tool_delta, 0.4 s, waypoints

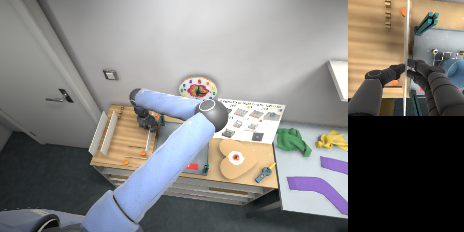R -160 1158 622, 7 99 8, 99 -6 -13, 0, tips 0 -11 176, 15 9 178, -15 10 177. Base. Camera 1312, 0 85 53, 100 0 0

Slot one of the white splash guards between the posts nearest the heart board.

R506525406500499499500t500527485i500478489m500480490 B500500500
